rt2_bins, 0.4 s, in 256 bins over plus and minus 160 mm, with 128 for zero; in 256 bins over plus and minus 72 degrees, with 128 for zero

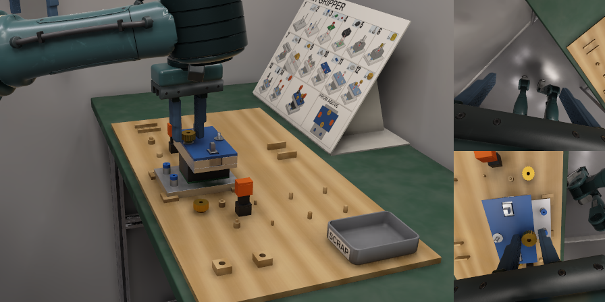R 430 -288 109, 0 0 -100, -88 48 0, 30. L 489 169 255, 0 0 -100, 0 -100 0, 110. Base. Camera -305 -877 484, 75 52 -40, 57 -82 1

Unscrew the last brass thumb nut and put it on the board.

0 128 128 128 128 128 218 212 128 128 128 128 128 128 0 128 128 128
